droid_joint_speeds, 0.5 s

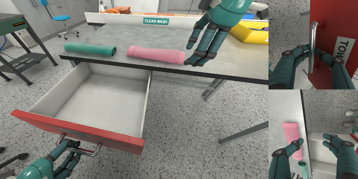R joints 117 45 -121 107 91 -40 -99, 479 -92 906, 24 10 -96, -97 0 -24, 52, tips 0 -35 145, 12 34 146, -12 34 146. L joints 42 48 -122 126 -31 -95 -53, 206 215 684, 70 1 -71, 71 1 70, 8, tips 0 11 145, 12 -14 147, -12 -14 147. Torso joints 484. Base. Head 12 48. Camera 186 17 1038, 66 14 -74, 21 -98 0

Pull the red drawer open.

[0.00, 0.00, 0.00, 0.00, 0.00, 0.00, 0.00, 0.59, 0.000, 0.000, 0.000, 0.000, 0.000, 0.000, 0.000, 0.000, 0.000, -0.01, 0.00, -0.01, 0.03, -0.02, -0.03, -0.01, 0.70, 0.000, 0.033, 0.002, 0.000, -0.025, 0.000, 0.000, -0.025, -0.001, 0.000, 0.000, 0.000, 0.000, 0.00, 0.00]
